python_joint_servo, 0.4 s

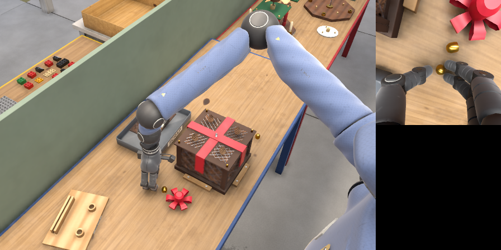R joints 106 22 -122 102 -62 10 52, 752 -69 22, -1 0 -100, -44 90 1, 23, tips 0 -23 176, 15 22 178, -15 22 178. Torso joints 635. Base. Camera 172 504 1161, 41 -56 -72, -79 -61 2
arm.servo_j([1.856, 0.390, -2.122, 1.784, -1.088, 0.168, 0.911])
arm.gripper.move(0.023)
arm.move_thumb(0.000, -0.023, 0.176)
arm.move_index(0.015, 0.022, 0.178)
arm.move_middle(-0.015, 0.022, 0.178)
torso.move(0.635)
base.move(0.000, 0.000, 0.000)

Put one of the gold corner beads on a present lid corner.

arm.gripper.move(0.011)
arm.move_thumb(0.000, -0.019, 0.176)
arm.move_index(0.015, 0.016, 0.178)
arm.move_middle(-0.015, 0.017, 0.178)
